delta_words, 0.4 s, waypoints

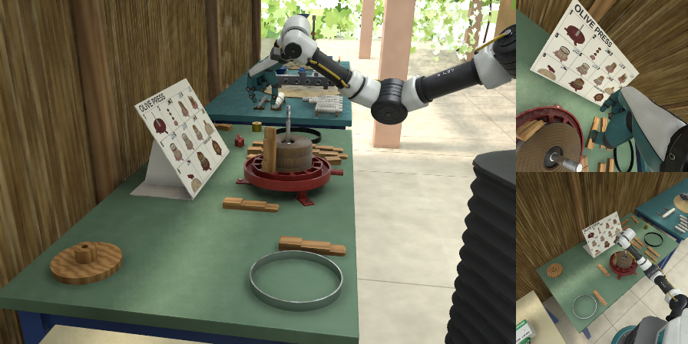R 16 304 1372, 8 98 18, -90 -1 43, 26, tips 15 18 125, 15 75 125, 6 44 74, -10 40 66, -21 39 59. Base. Camera 560, 0 36 93, 100 0 0

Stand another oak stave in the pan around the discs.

R left 3 down 61 away 50 tipnear 11 ccw 6 tipleft 4 open 1t500500500i500500500m500500500r500500501l500501499 B500500500
